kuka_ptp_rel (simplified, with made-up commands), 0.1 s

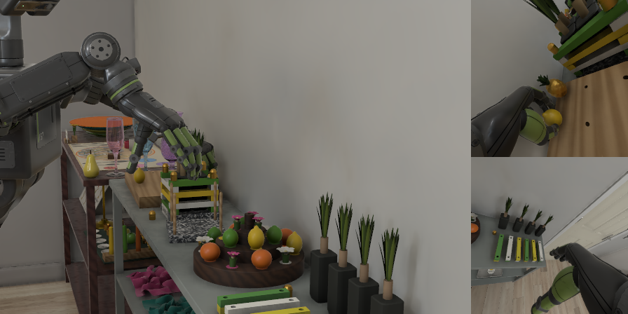R joints 77 87 -52 109 -103 84 -147, 432 -452 319, 0 0 -100, 98 -22 0, 96, tips 15 -12 123, 21 106 124, 4 106 125, -13 107 122, -28 104 102. L joints 60 85 -88 60 159 -47 -105, 433 614 70, 28 7 -96, -76 63 -18, 28, tips 15 -27 124, 24 -69 125, 6 -70 125, -10 -40 62, -21 -40 56. Torso joints 427. Base. Camera 584 -1655 580, -2 98 -19, 100 2 1

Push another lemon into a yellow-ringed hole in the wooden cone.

L: PTP_REL {A1 0.54, A2 0.48, A3 0.35, A4 0.59, A5 -1.13, A6 -0.21, A7 1.08}
L: GRIP(12.8)
L: SET_thumb({thumb_x -0.1, thumb_y 1.1, thumb_z 0.1})
L: SET_ring({ring_x 0.0, ring_y -0.1, ring_z -1.6})
